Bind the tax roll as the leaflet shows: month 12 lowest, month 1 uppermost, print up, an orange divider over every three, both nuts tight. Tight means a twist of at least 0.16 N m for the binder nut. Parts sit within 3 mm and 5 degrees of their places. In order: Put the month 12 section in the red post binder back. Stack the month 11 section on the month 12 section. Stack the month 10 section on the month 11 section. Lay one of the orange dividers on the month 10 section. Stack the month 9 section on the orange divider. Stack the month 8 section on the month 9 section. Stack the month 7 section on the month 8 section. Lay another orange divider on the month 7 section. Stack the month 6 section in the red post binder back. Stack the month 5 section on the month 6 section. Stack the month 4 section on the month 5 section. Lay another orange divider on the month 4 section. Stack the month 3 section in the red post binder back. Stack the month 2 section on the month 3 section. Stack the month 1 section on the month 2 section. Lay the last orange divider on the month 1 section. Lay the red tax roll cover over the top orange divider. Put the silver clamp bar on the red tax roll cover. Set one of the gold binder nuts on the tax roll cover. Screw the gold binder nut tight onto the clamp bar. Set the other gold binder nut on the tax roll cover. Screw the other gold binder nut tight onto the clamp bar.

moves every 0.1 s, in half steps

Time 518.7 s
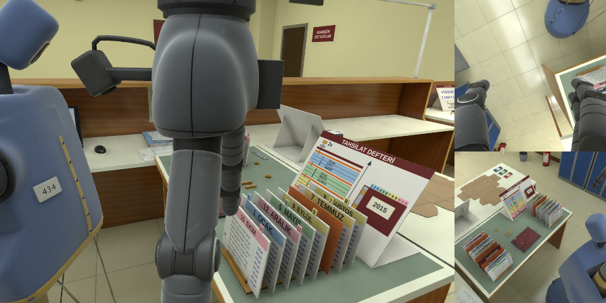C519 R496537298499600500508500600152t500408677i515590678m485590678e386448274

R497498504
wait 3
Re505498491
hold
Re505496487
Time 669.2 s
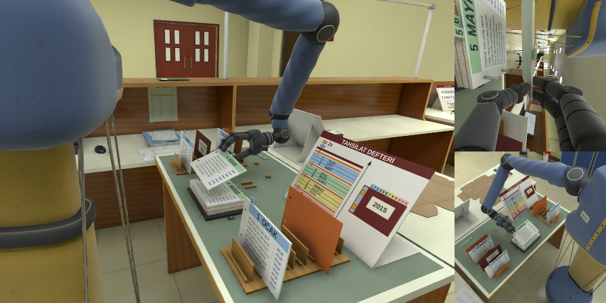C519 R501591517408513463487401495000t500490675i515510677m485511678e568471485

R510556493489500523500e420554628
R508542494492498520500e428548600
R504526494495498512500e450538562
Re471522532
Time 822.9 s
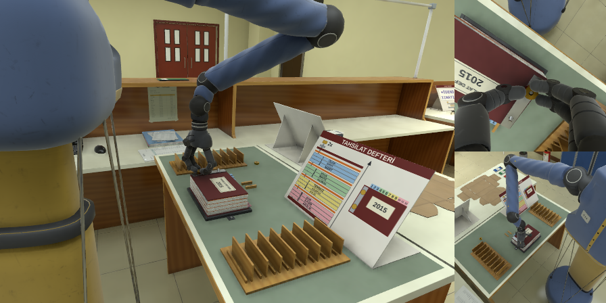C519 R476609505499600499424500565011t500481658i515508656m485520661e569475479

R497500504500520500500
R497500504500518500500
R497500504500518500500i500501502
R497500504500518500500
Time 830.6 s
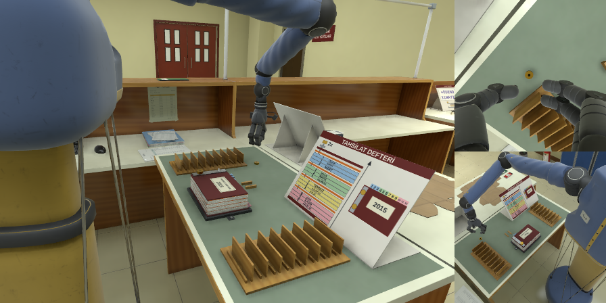C519 R543604584500600500461500408039t500468659i515530660m485530661e566466490

R506542508502460499500
R503546501502462499500
R499550498502462499500
R499548498502464499500
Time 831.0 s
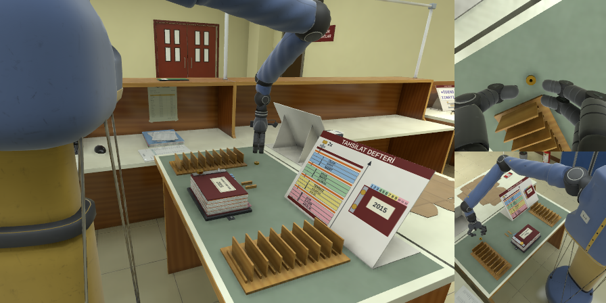C519 R544615584499600500488500401039t500468659i515530660m485530661e564470493

R497540499502470499500
R496532497502476499500
R498518496502486499500
R498504496500494500500
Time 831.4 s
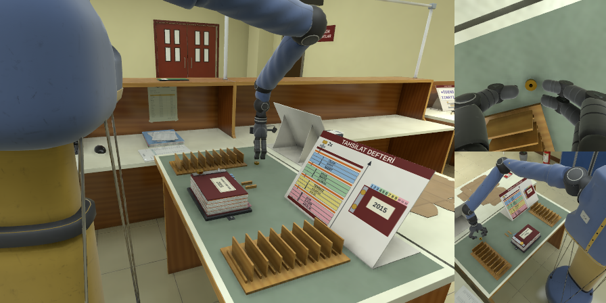C519 R544621584500600500503500400039t500468659i515530660m485530661e562473496

R499496498
hold
hold
R496508497
R496524495501500497500
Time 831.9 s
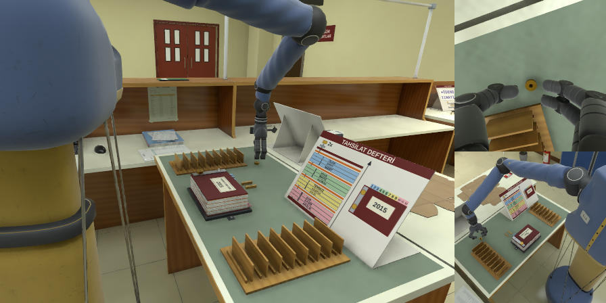C519 R544622584499600500503500400039t500468659i515530660m485530661e562473496

R496536495
R496540497e483520520
R497528499
hold
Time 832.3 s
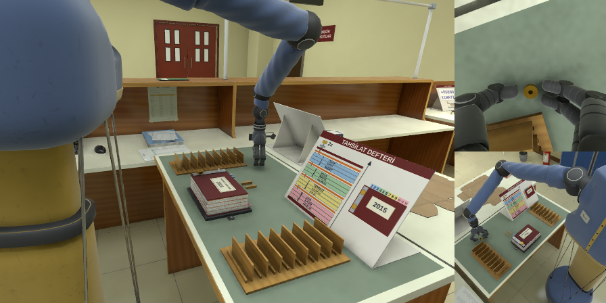C519 R543630584500600500503500400039t500468659i515530660m485530661e559476499

hold
hold
R498496496
Rt500506500i500495500m500494500
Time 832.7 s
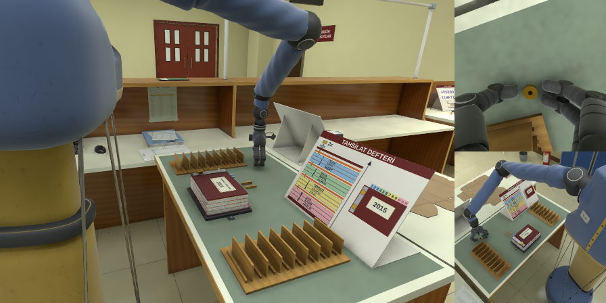C519 R543630584500600500503500400039t500468659i515530660m485530661e560476499

hold
Ri500495500m500494500
Rt500502500i500495500m500494500
Rt500502500i500495500m500494500
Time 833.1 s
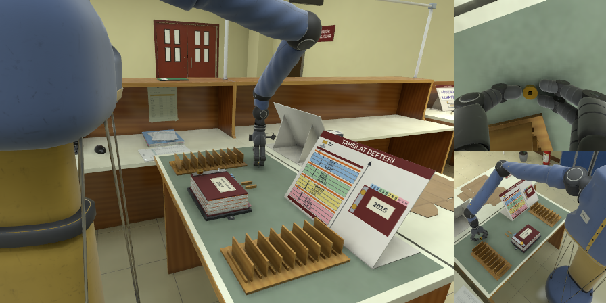C519 R543630584500600500503500400027t500474659i515524660m485523661e560476499

Rt500502500i500495500m500494500
Rt500504500i500495500m500494500
Rt500504500i500495500m500494500
Rt500499499i500495500m500500499
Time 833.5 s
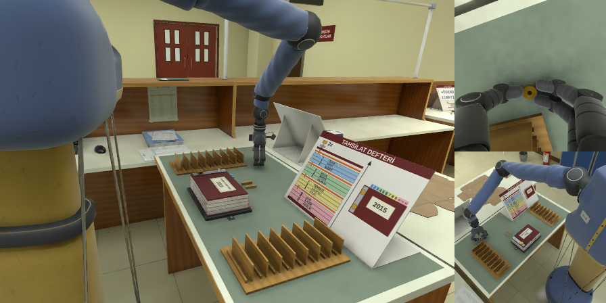C519 R543630584500600500503500400018t500477660i515518660m485518661e560476499

Ri500495500m500500499
Ri500495500
Ri500495500
Rt500502500i500499500
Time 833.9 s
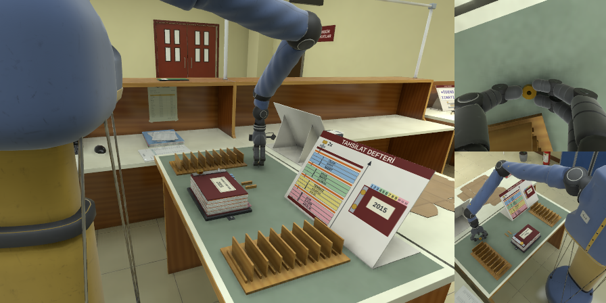C519 R543630584500600500503500400018t500475658i515512660m485518661e560476499

Rt500506498i500498498m500496498
Rt500509497i500497497m500494497
Rt500506498i500497498m500496498
Rt500506498i500497498m500494497
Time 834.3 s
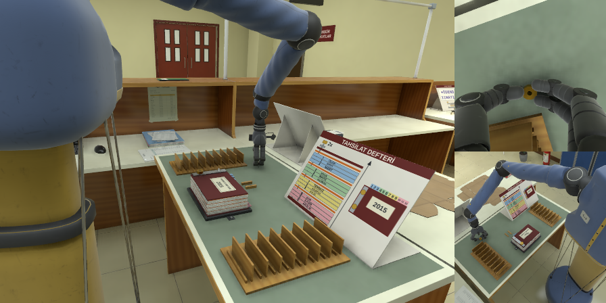C519 R543630584500600500503500400014t500478658i515511659m485518660e560476499

Rt500506497i500496498m500493497
Rt500507497
Rt500508497i500495498m500491496
hold
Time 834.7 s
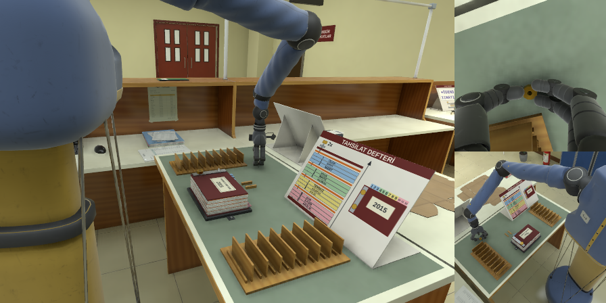C519 R543630584500600500503500400014t500478658i515511659m485518660e560476499

R499492498
R499474498500494500500
R499450498500488500500
R499424498500484500500t500508496i500497500m500489495
